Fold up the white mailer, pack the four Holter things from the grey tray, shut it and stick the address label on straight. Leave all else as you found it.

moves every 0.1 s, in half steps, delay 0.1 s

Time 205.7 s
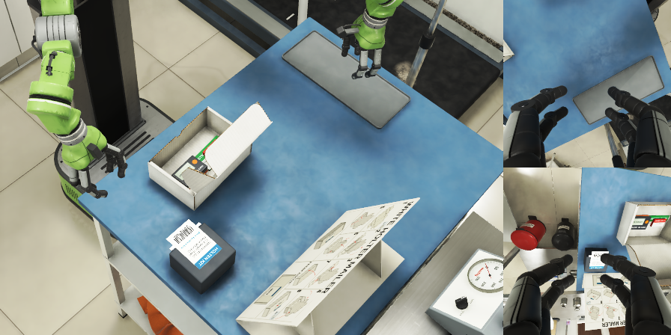C557 R443823441533594488557490581040t518472646i518528647m482528647r482472647e413796520 L591832541491600497473500596060t519538647i518462647m482462647r482537647e534778586

B481439508
B481441507
B482446506
B484452505
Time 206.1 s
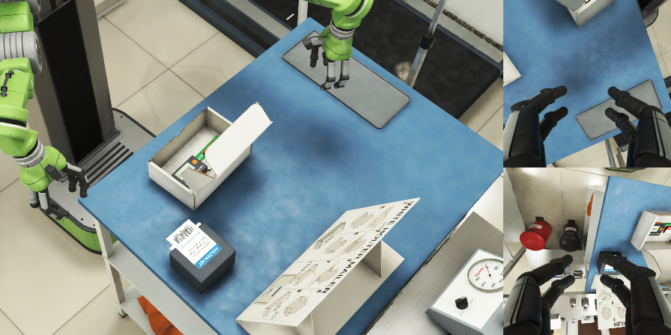C557 R424823428533594489556490583040t518472646i518528647m482528647r482472647e392796506 L570832531492600497470500596060t519538647i518462647m482462647r482537647e512778575

B487460505
B490469504
R506496508498500501500 B493480503
B497491501
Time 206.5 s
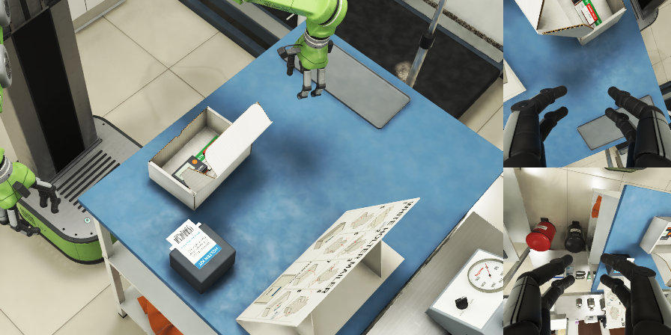C557 R412824419534594489555490583040t518472646i518528647m482528647r482472647e379796496 L556832524492600497469500595060t519538647i518462647m482462647r482537647e497778567

hold
hold
hold
hold
